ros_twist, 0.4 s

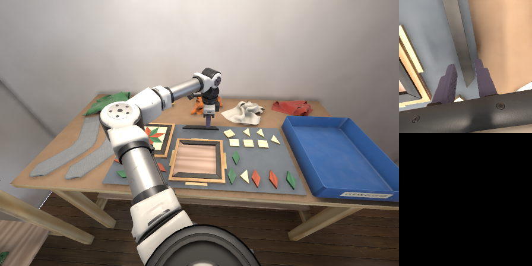R 821 -9 53, 0 1 -100, 100 0 0, 28. Base. Camera 251 4 548, 71 3 -71, 5 -100 0

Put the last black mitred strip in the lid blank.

twist: {linear: {x: -0.001, y: 0.000, z: -0.041}, angular: {x: 0.00, y: 0.00, z: -0.02}}
gripper: {position: 0.028}
cmd_vel: {linear: {x: 0.000, y: 0.000}, angular: {z: 0.000}}
